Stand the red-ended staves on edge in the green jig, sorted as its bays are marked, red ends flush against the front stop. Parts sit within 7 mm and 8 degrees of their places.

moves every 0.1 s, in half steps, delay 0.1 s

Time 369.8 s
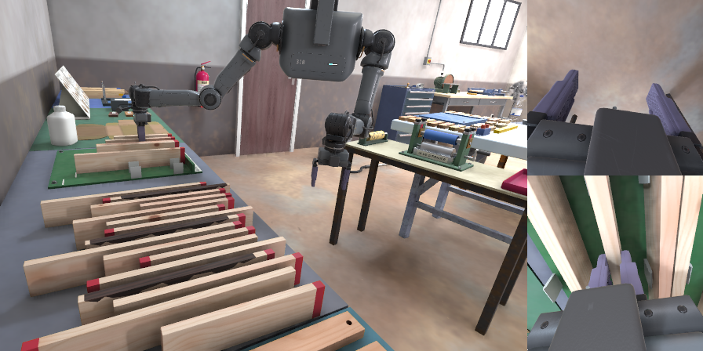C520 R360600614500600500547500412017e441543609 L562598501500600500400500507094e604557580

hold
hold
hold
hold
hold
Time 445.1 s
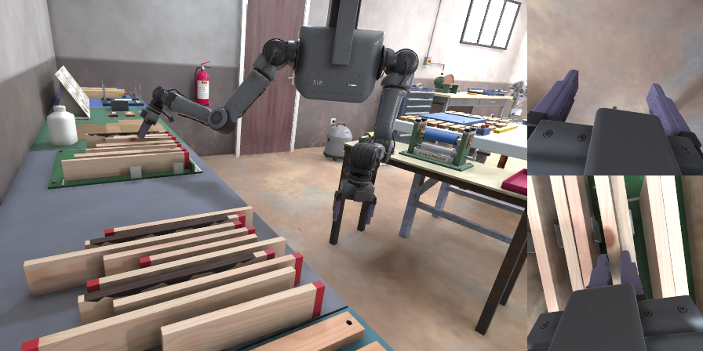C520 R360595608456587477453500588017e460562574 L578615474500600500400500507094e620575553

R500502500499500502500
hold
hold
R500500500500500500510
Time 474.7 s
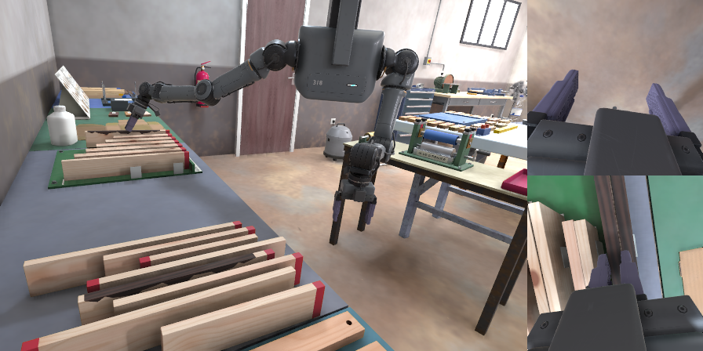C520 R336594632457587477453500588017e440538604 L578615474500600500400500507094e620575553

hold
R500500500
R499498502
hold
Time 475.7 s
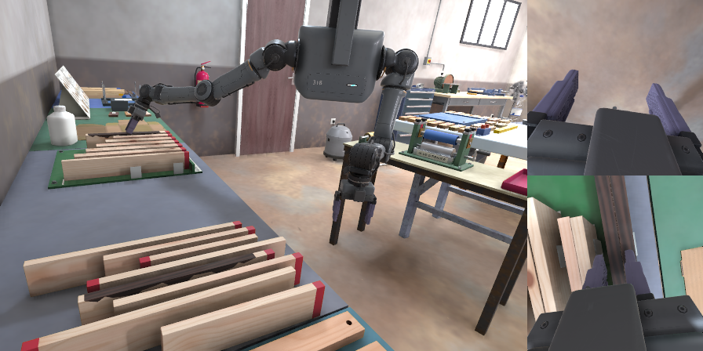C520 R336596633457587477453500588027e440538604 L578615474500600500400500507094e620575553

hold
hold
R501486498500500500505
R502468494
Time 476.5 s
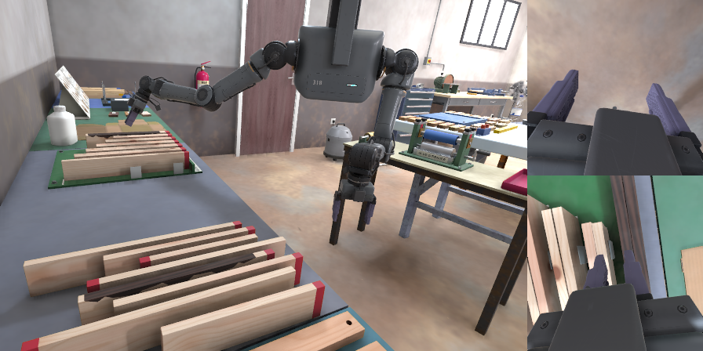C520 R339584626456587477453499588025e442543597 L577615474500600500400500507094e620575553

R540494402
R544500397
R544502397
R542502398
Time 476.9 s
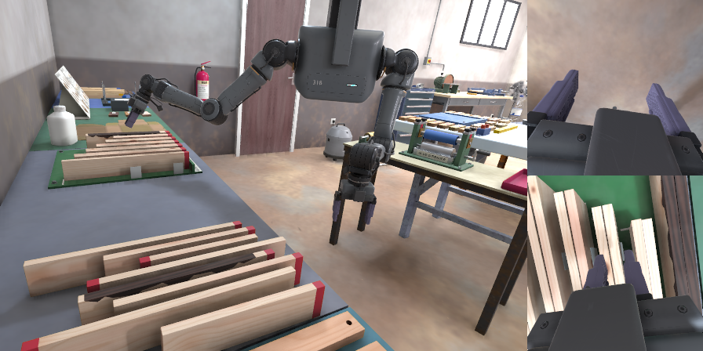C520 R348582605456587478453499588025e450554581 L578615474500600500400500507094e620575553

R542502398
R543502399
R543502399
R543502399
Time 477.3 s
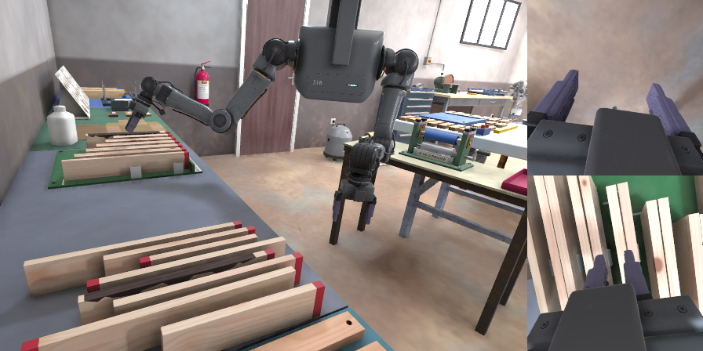C520 R358582583456587477453499588025e462562569 L578615474500600500400500507094e620575553

R543502401
R543500401
R543500401
R541500400
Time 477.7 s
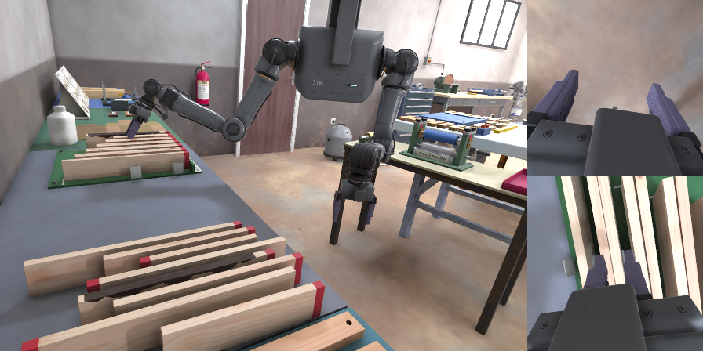C520 R367582560456587477453499588025e473568565 L578615474500600500400500507094e620575553

R541502400
R543502401
R543500401
R543500401
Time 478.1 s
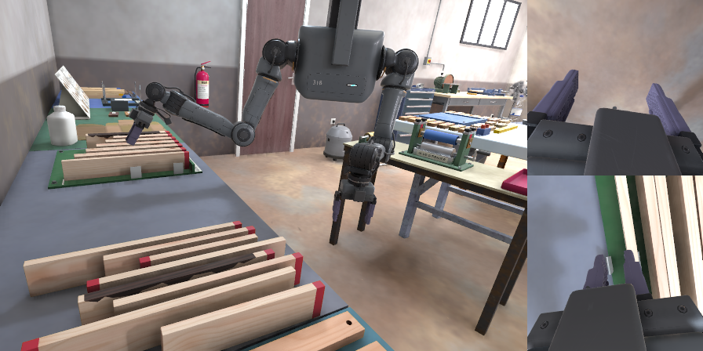C520 R377583538456587478453499588025e481572566 L578615474500600500400500507094e620575553

R541498400
R541500400
R543500401
R543500401
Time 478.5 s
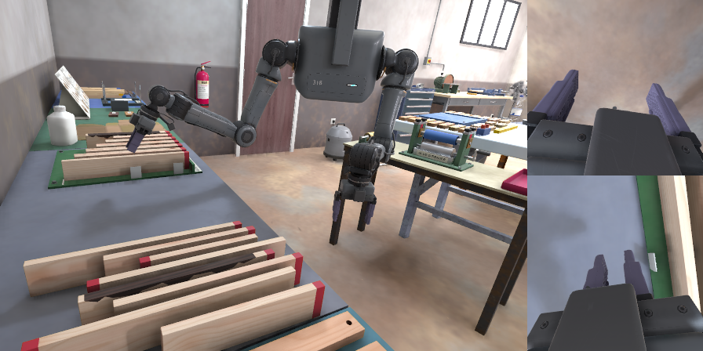C520 R386583516456587478453499588025e481573570 L578615474500600500400500507094e620575553

R543500401
R543500399
R542498398
R541498400
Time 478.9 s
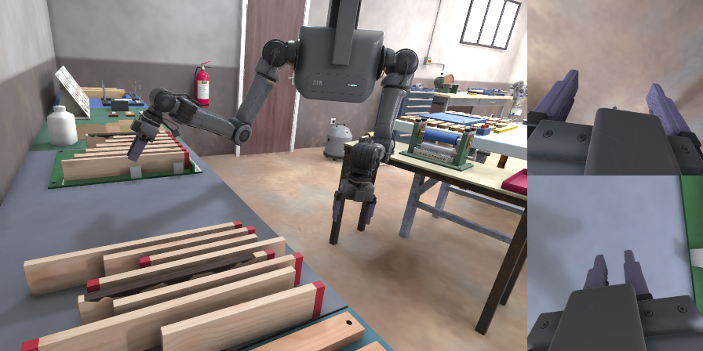C520 R396583494456587478453499588025e476570569 L578615474500600500400500507094e620575553

R543500401
R543500399
R543500399
R543500401499500497500
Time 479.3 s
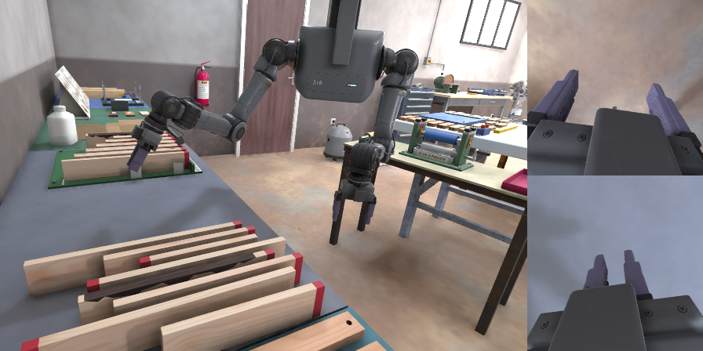C520 R405583471456587478453499588025e471565560 L578615474500600500400500507094e620575553

R543508401
R543520401501500498500
R543534407
R537544418501498498500
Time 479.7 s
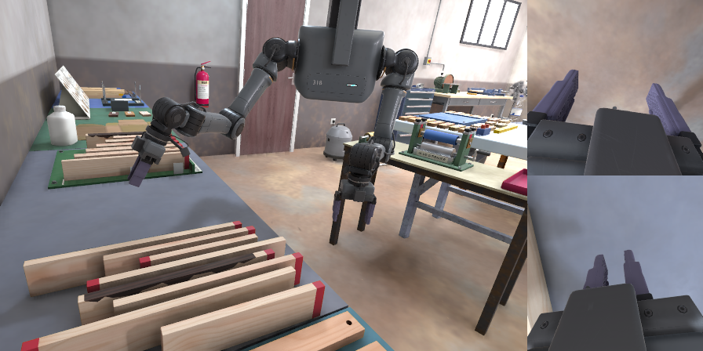C520 R414586449457588478454499589025e470558545 L578615474500600500400500507094e620575553

R526540441
R517526466
R507514486
hold
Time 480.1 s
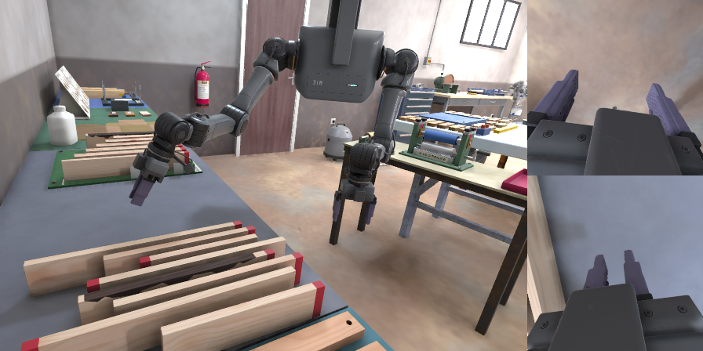C520 R419593438458588478453499588025e474553534 L578615474500600500400500507094e620575553

hold
R500500500
hold
B507504500
B519512500
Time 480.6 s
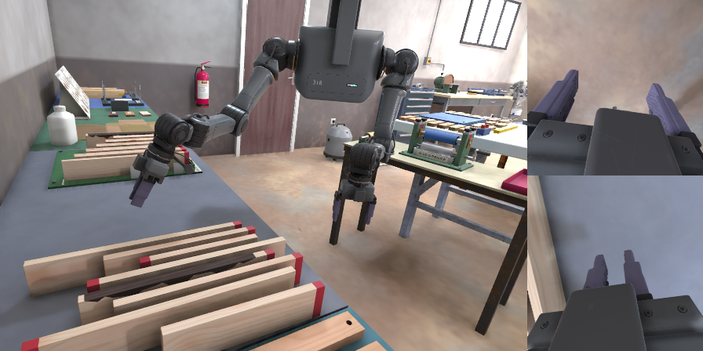C520 R420593438458588478453500588025e474553534 L578616474500600500400500507094e620575553

B532520500
B542525500
B546528500
B546528500
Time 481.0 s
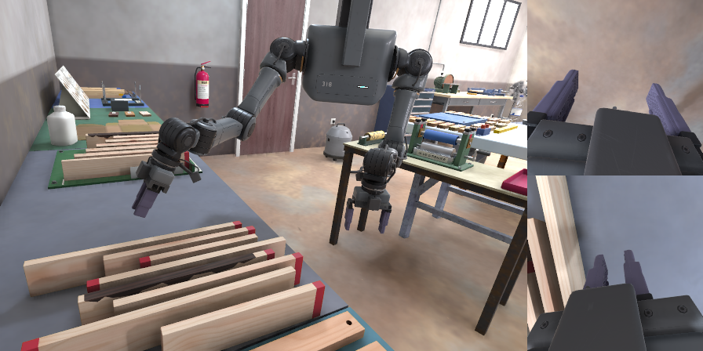C520 R428593422458588478453500588025e481553521 L586615458500600500400500507094e627575540

B541525500
B532519500
B519512500
hold
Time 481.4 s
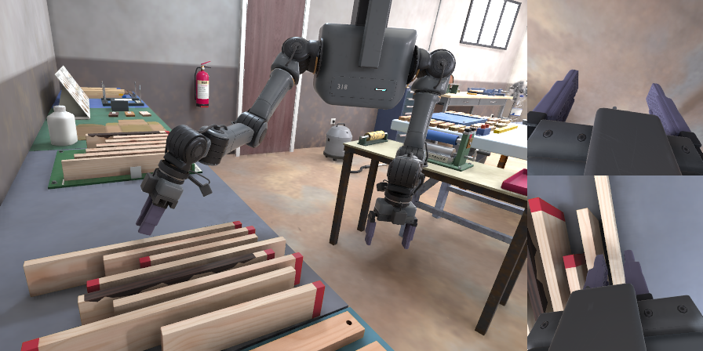C520 R437593404458588478453500588025e491553502 L595615440500600500400500507094e636575521

hold
R498502506
hold
hold
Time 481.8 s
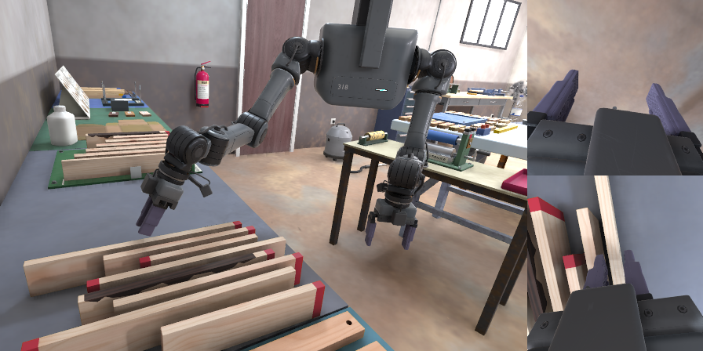C520 R437593405458588478453500588025e492553501 L595616441500600500400500507094e637575520

hold
hold
R500510500
R501518498
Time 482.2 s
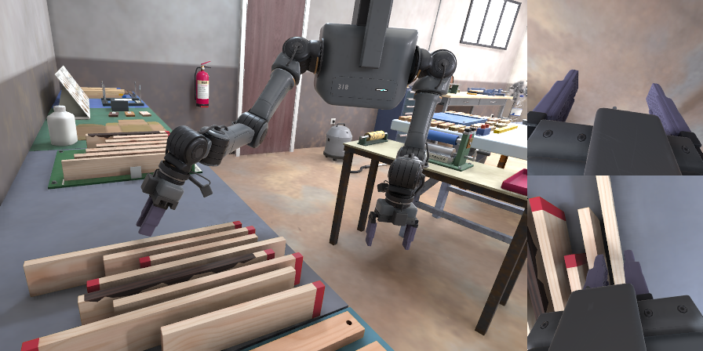C520 R437593405458588478453500588025e492553501 L595615441500600500400500507094e637575520

R500518500
R498510499
R500506500
hold
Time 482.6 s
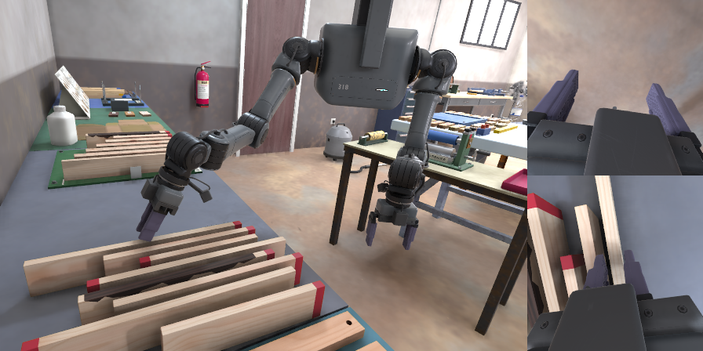C520 R437597405458588478453500588025e492553500 L595615441500600500400500507094e637575520

hold
hold
R498502499
R498506499
R500512500
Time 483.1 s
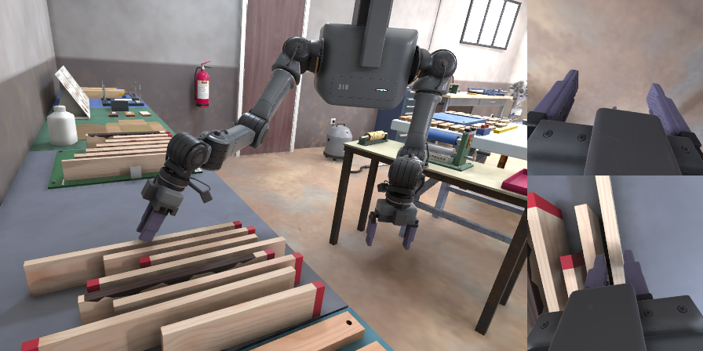C520 R437597405458588478453500588025e492553500 L595615441500600500400500507094e637575520

R500514500
hold
R500502500
hold
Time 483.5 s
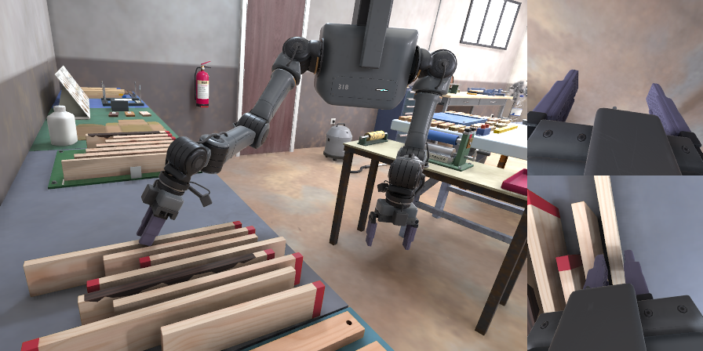C520 R437599405458588478453500588025e493553500 L595615441500600500400500507094e637575520

hold
R500500500500500500475
hold
hold
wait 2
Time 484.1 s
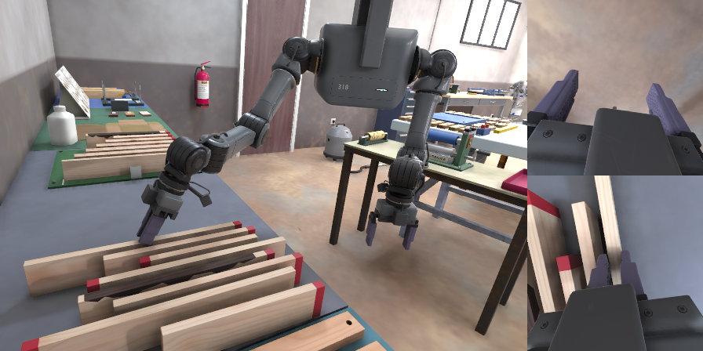C520 R437599405458588478453500588018e493553500 L595615441500600500400500507094e637575520

hold
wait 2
R500486500
R499470504
R492444516
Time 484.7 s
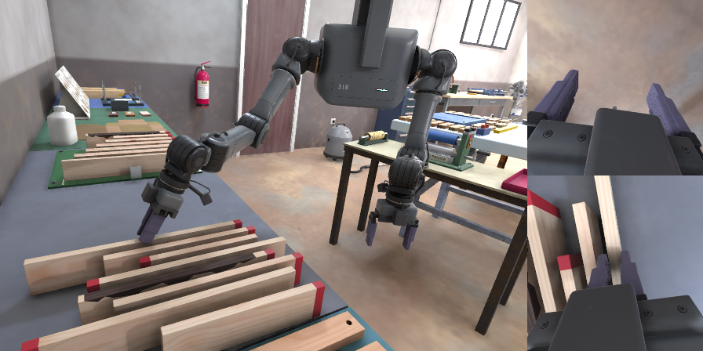C520 R437597405458588478453500588017e493553500 L595615441500600500400500507094e637575520

R484426532
R474418548
R469424561
R462438574
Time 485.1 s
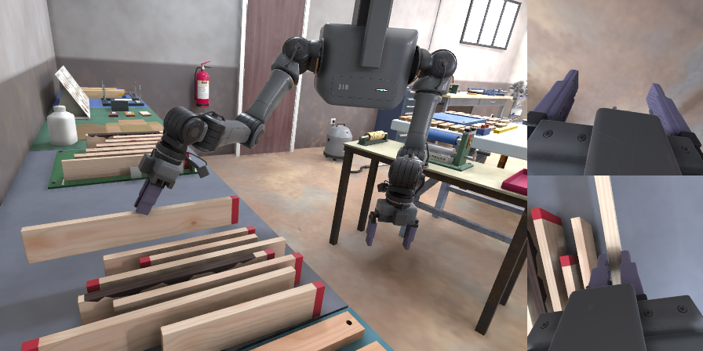C520 R433582413458588478453500588017e489554505 L595615441500600500400500507094e637575520

R458454585
R456472590
R453486594
R452494595
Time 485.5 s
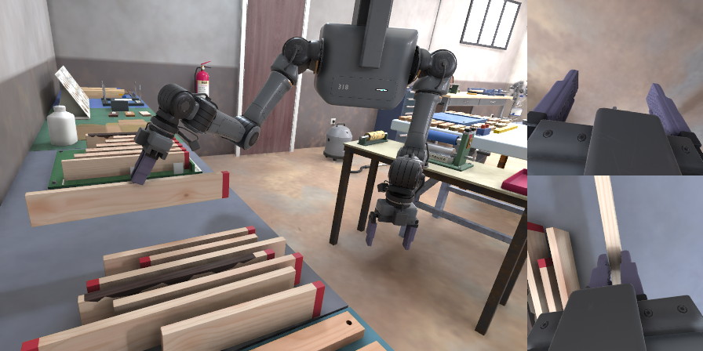C520 R424573432458588478453500588017e485559516 L595615441500600500400500507094e637575520

R455498594
R455500594
R453500594
R453498594
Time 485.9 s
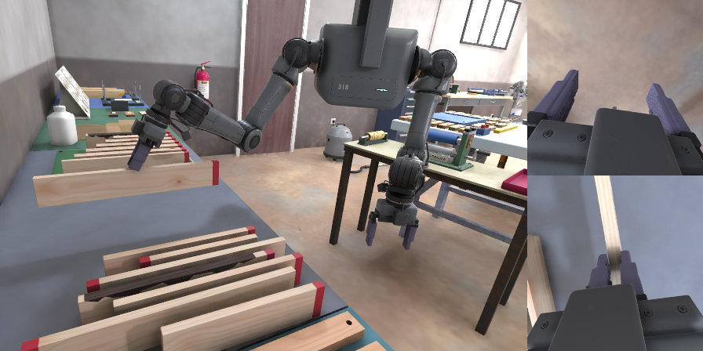C520 R414573453458588478453500588017e486564527 L595615441500600500400500507094e637575520

R455498594
R455498594
R453500594
R454500592
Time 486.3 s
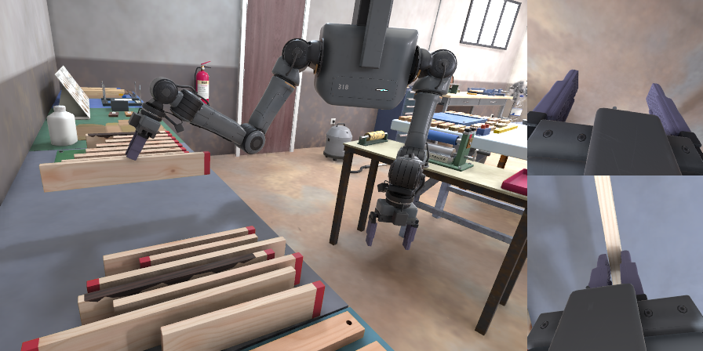C520 R404573474458588478453500588017e490568532 L595615441500600500400500507094e637575520

R456498592
R455496594
R453498594
R454500592
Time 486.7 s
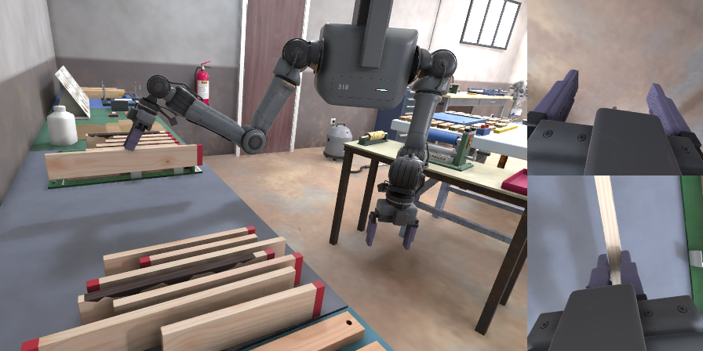C520 R394573494458588478452500588017e491569533 L595615441500600500400500507094e637575520

R456498592
R455498594
R453498594
R454500592
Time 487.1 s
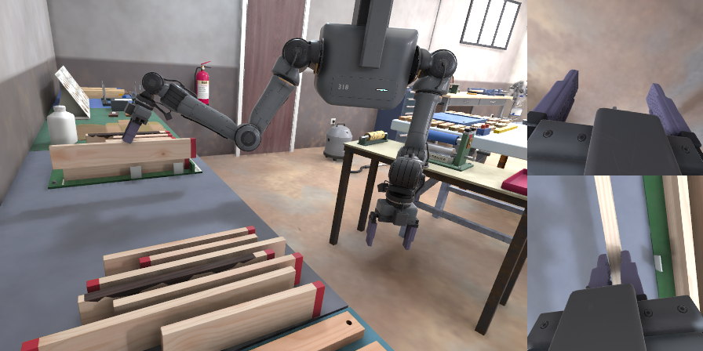C520 R383573515459588478453500588017e487567532 L595615441500600500400500507094e637575520

R456502590
R460506586
R464508574
R474506554
